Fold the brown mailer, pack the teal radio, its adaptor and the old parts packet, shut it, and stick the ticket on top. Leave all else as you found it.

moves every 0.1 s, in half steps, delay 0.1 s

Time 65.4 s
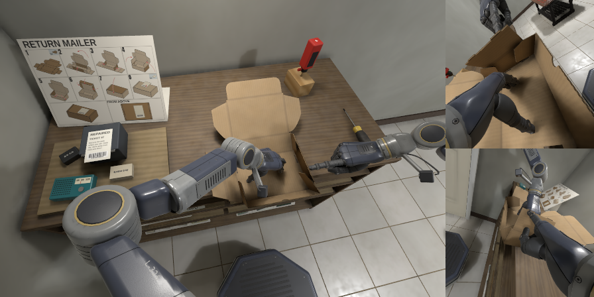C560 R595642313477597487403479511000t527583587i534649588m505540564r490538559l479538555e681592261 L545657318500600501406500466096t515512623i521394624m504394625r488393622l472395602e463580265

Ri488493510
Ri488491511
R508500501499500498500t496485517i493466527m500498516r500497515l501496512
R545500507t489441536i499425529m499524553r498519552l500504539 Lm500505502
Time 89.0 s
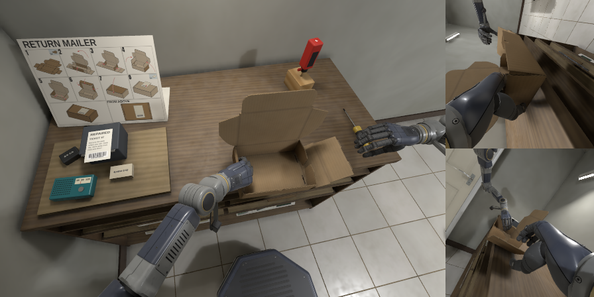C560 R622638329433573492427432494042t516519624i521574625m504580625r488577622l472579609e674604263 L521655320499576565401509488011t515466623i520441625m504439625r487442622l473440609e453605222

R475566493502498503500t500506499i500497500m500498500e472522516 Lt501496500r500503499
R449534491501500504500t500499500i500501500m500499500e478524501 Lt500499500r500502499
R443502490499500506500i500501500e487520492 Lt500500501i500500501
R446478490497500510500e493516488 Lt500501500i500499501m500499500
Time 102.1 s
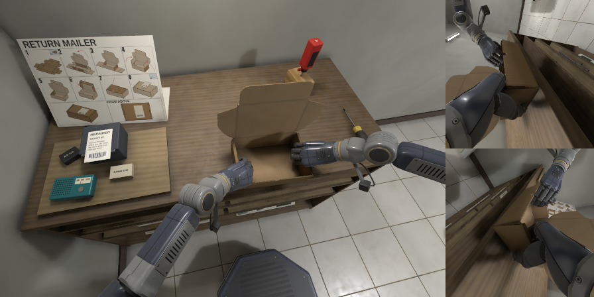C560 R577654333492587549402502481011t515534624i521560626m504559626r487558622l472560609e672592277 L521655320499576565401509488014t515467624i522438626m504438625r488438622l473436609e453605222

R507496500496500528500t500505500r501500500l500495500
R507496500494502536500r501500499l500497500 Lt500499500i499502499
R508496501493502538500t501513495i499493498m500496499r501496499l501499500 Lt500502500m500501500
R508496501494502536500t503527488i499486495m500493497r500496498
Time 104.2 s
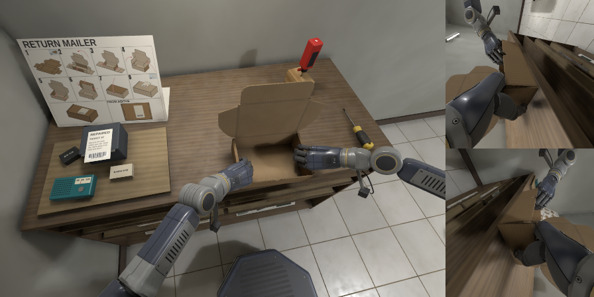C560 R578655333478576561403491476003t515539624i521557624m504557624r487557622l471558609e674602264 L521655320499576565401509488015t515468624i521438626m504438626r488438622l473436609e453605223

R499536496m501493497r501494498l502498500
R499540496
R499544496498498497500
hold
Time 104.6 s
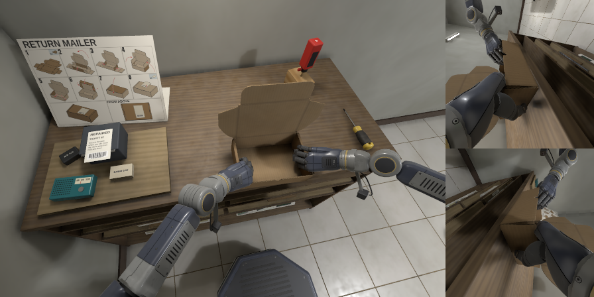C560 R578656333477575562403490477003t512539623i521557624m504557624r487557623l470558610e674604263 L521655320499576565401509488015t515468624i521438626m504438625r488438622l473436609e453605223

R499542498
R499542498 Li500501499
Lr500499500
Li501501500r500499500
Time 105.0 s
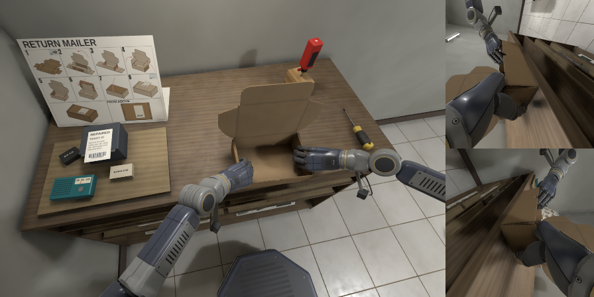C560 R578656333478576561403490477003t511539623i521557624m504557624r487557623l471559610e673603264 L521655319499576565401509488015t515468624i521438625m504438625r488438622l473436609e453605223

Lr500499500
Lr500501500
Li500502500r500501500
R498532501500500497500 L498500514
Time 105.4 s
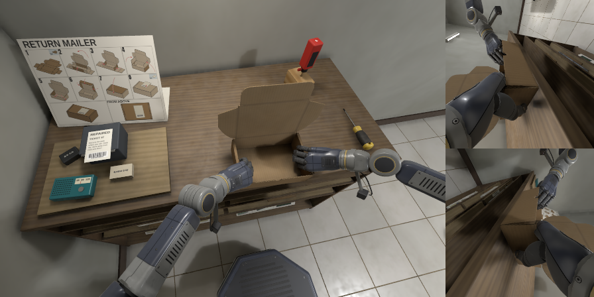C560 R578656333478576561403490477003t511539623i521557624m504557624r487557623l471559610e673603264 L521655319499576565401509488015t515468624i522438626m504438625r488437622l473436609e453605223

R499522508500504497500e495500506 L497500530500502500500
R498510514502508499500e497494510 L497502540
R499500518502512499500 L496502542500502500500i499501499
R501496514 L498500528
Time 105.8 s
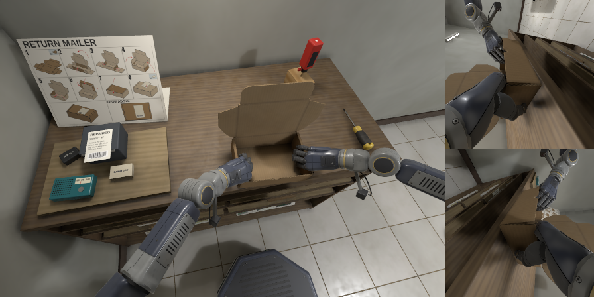C560 R578656334480577561402491480003t512539623i522557624m504558625r487557623l471559610e674602266 L520655324500576565401509489014t515468624i522439626m504439625r488438622l473436609e454605227

R501496504503504500500 Lm500500499
hold
hold
Lt500499500i500499500m500499500r500502500l500502500
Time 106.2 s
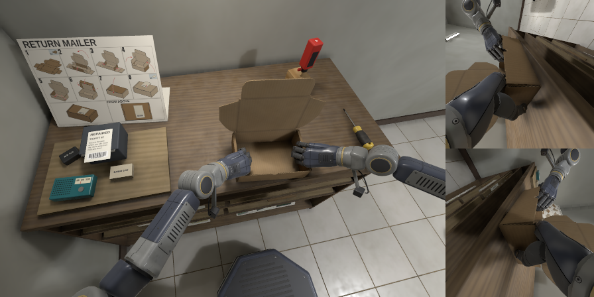C560 R578655336484577562402492484003t513539623i522558625m504558625r487557623l472558610e673601267 L520655328500576565401509489015t515468624i521439625m504438625r488438622l473436609e454605229

Rt505526488i498488495m501493497 Lt500496500r500505500l500505500
R500500500t504523490i498490495m500494497r501494498 Lr500501500l500505500
Rt504520492i499491497m500495498l500497499 Lt500499500i500499500m500499500l500504500
Rt504519493i500491497 Lt500496498i500502499m500500501r500503499l500500499
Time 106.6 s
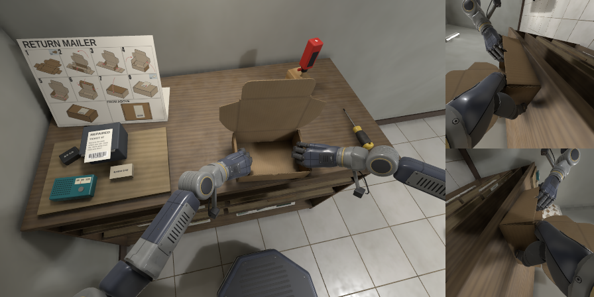C560 R578655336483576562402492484004t512539623i520558624m504558625r487558623l472559610e673601267 L520655328500576565401509490014t515466624i521438625m504437625r487438622l473440610e454605229

Rt504518493i500492497 Lt501489496i500506498m500502499r500503499
Rt504517494 L499500498t502484495i500509498m500504499r500504499l500501499
Ri500493497m500496498r500495498l501498499 Li500506499
Rt504517494 Lr501504499
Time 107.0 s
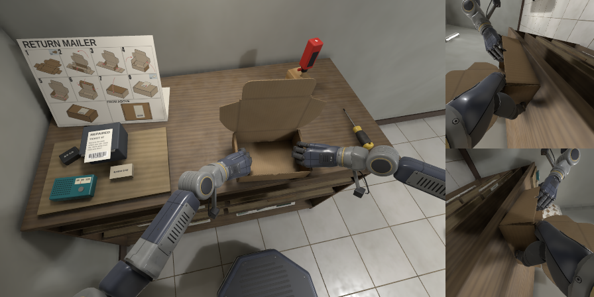C560 R578655336484576562402492484004t512538624i521558624m504558625r487557623l471558610e673601267 L520655328500576565401509490007t515462623i521442624m504440624r487440622l473438609e454605229

Ri500494498 Lt501488496i500504499m500502500
Rt503516494i499494498l500499500
R495488496 L506488498t501487496m500503499
R486474495 L512476499e492484513
R479468505r501496498l500498500 L512468506t502486495e491478521
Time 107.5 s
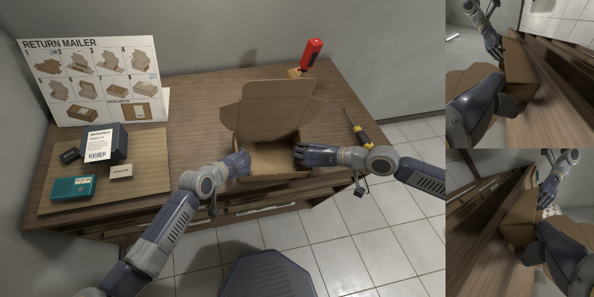C560 R578654336484576562402492484005t512538624i521558624m504558625r487557623l472558610e674601267 L520655328500576565401509489006t515463624i521443624m504441624r488440622l473439609e454605230

R474468519500498503500i500496498m501498499 L510468517t502484494m501500500
R470470537500494503500i500498499r501498499l501498499 L503470535500498497500i500501500m500501500
R467474554r500499500 L495474551502496499500
R471480541500494503500m500499500r500501500 L497482540
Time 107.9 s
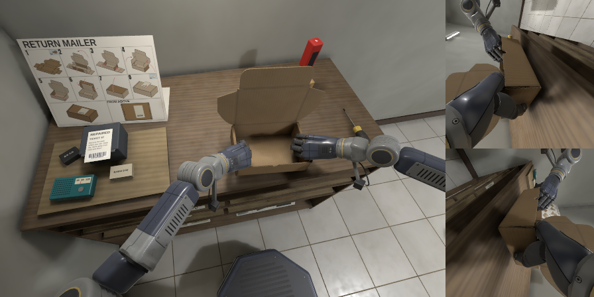C560 R574648343483576562402492483006t513534625i521555623m505556624r488555622l472556609e670598275 L519647335498576565401509487009t515467625i521444624m504443624r488443621l473441609e453600236

R481490514t502520493i500500501 L506490515i500501500r499500500
R486494495501498502500r500497499l500501500
Rr500498499 Lr500501500
Ri500496498
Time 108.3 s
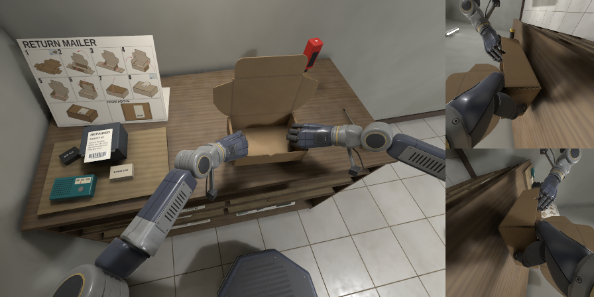C560 R572646348482576562402492482006t513534625i521555624m504555624r487555621l473556609e668597277 L517646339497576565401508486010t515468625i521444624m504443624r487443621l473441609e454600238

hold
Ri500498499 Li500500499 B499505500
Rt501521493 B498518500
Lt503479493 B496533499
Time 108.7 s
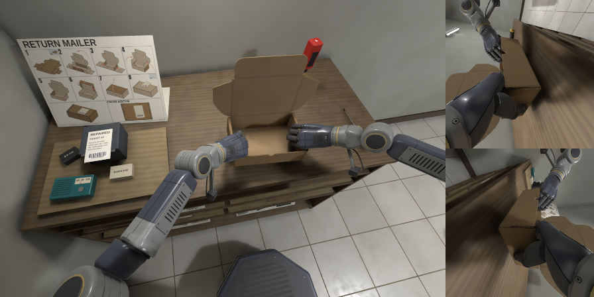C560 R572646348482576562402492482006t513534625i521554624m504555624r487555621l473557609e668597277 L517646339497576565401508486010t515468625i521444624m504443624r488443621l473441609e453600238

Lm500499500 B494545499
B492553499
B492555499
Ri500499499r501500500 Lm500501500 B493551499
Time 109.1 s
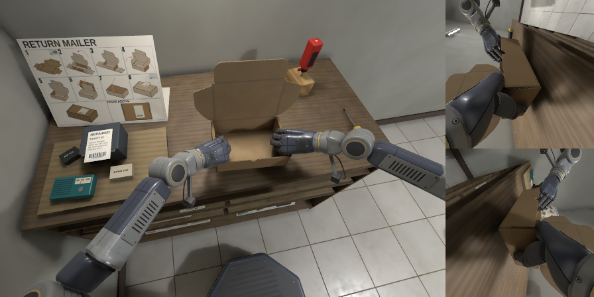C560 R551646340482576562402492482006t512533625i521554624m504555624r487555621l473557609e645597269 L496646332498576565401508487010t515468625i521443624m504442624r488443621l473441609e430600230

Rt502522492 B494543500
Li500501500 B496530500
Ri500499500r499500500 B498515499
hold
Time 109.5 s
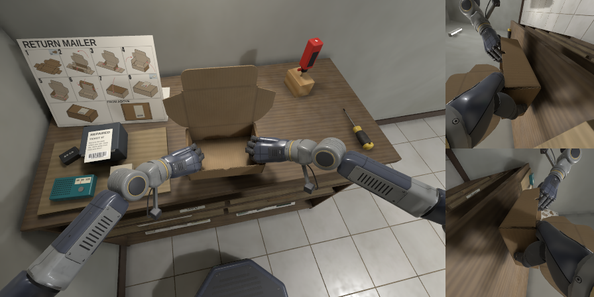C560 R536646335483576562402492482006t512534625i521554623m504555624r488555621l473557609e633597265 L481646326498576565401509487010t515468625i521443624m504443624r488443621l473441609e418600226

Ri500499500
hold
hold
hold
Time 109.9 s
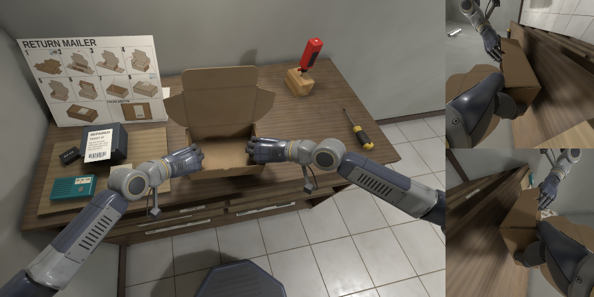C560 R537646335482576562402491483006t511534625i521554624m504555624r487555621l473557609e632598264 L482646327498576565401508487010t515468625i521443624m504443624r488443621l473441609e417600226

hold
Li499500500
hold
hold
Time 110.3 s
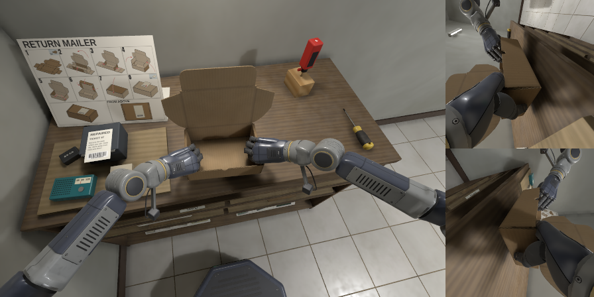C560 R536646335482576562402492482006t511534625i521554624m504555624r487555621l473557609e632597264 L481646326498576565401508487010t515468625i521443624m504443624r488443621l473441609e417600226

R483506507 L504506509499500498500
R477516522500494503500 L495516521
R477520529 L491522529500500497500
R477520529500494500500 L491522529500498497500
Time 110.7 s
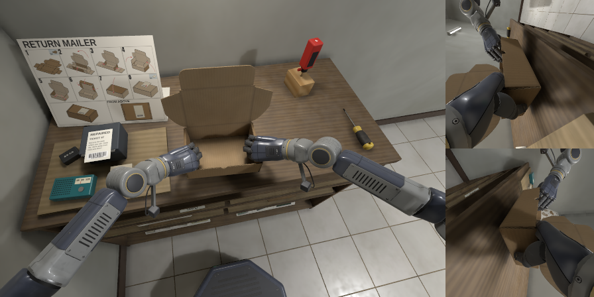C560 R535648338481576562402491481006t512534624i521555624m504555624r487555621l473557609e629599266 L480648329497576565401508486010t515467625i520443624m504443624r488443621l473441609e418601227

R477518529500494500500 L490520527t502480493i500505498
R479520525t503522492i500499500 L491518524r500502499
R485522513501496502500 L498520514500500497500
R491520501r501499500 L504522502
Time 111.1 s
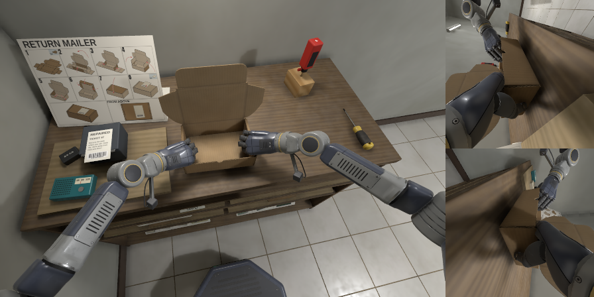C560 R531653346480576561403491479005t512535624i521556624m504556624r487556622l473557609e621604270 L476653336497576565402509485006t516465624i520445623m504443624r488442621l473441609e423605230

R494512495m500498499 L508514497500500500500i500502500
hold
Rr500498499
Li500503499
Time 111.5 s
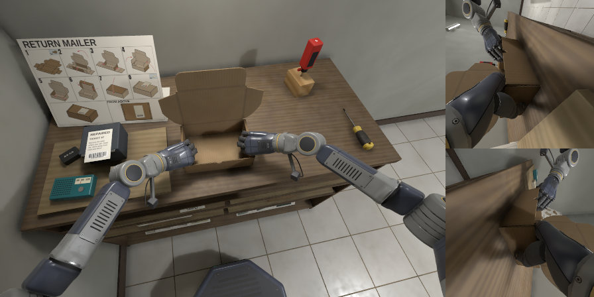C560 R531655347479576562403491478005t512536624i521556624m504556624r487556622l472557609e620605269 L475655336497576565402509485006t515465624i520445624m504443624r487442621l472440609e423606230

Rt502515495m500498499 Lt502487496i500502499
Rt501505499i500499500m500499500r500499500 Lt500496499i500501500r500501500
Rt500499500i500501500m500501500r500501500l500501500 Lt500501500i500499500m500499500r500499500l500499500
Rt500498500i500503500m500503500r500503500l500503500 Lt500502500i500497500m500497500r500497500l500497500
Rt500498499i500504500m500504500r500504500l500504500 Lt501502499i500496500m500496500r500496500l500496500
Rt501498499i500505500m500505500r500505500l500505500 Lt501502499i500496500m500495500r500495500l500495500
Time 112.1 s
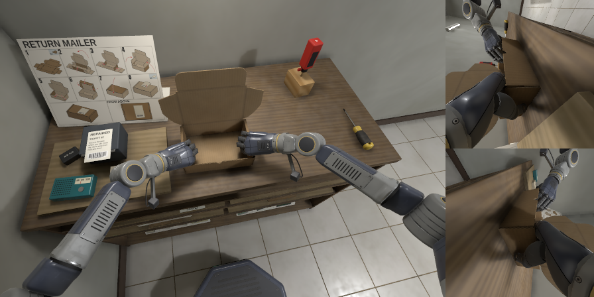C560 R531655346479576561403491478010t511532625i521557624m504557624r487557622l473559609e620605269 L476655336497576565402509485012t514469625i520443624m504441624r487441621l473439609e423606230

Rt503491500i500511501m500510501r501509500l499512500 Lt501507500i500490501m500491501r500490500l500491500
Rt504491500i500509501m500509501r500509500l500510500 Lt501508500i500488501l500492500
Rt503494500m500507501r500508500l500507500 Lt501506500i501490500m500495501
Rt502499500i500502500 Lt500502500i501494500
